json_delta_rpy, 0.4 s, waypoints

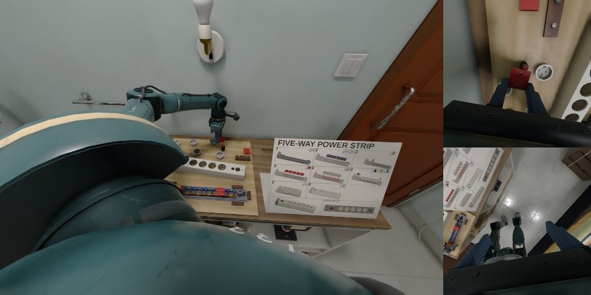R 367 -196 437, 0 0 -100, 0 -100 0, 110. L 476 505 88, 0 1 -100, -85 -53 -1, 35. Base. Head 47 45. Camera 85 60 601, 48 52 -70, 73 -68 0

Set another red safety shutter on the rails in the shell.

{"right": {"position": {"x": 0.1, "y": 0.1, "z": -0.3}}, "left": {"position": {"x": -123.0, "y": -93.1, "z": 7.6}, "rotation": {"roll": -0.3, "pitch": 0.3, "yaw": 6.4}, "grip": 0.00}, "base": {"forward": -0.1, "left": 0.0, "turn_left": 0.0}}
